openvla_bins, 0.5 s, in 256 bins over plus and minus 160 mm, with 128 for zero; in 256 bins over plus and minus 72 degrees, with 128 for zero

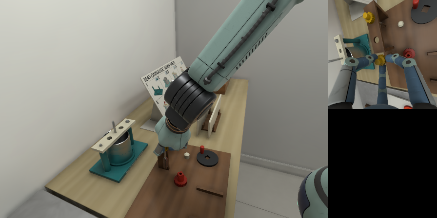R 6 113 544, -17 53 83, 32 83 -46, 19, tips 0 -21 146, 14 8 146, -13 8 146. Base. Camera 498, -6 -88 -48

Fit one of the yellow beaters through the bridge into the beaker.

110 101 121 116 173 180 8 128 128 128 128 128 128 128 128 128 128 128 128
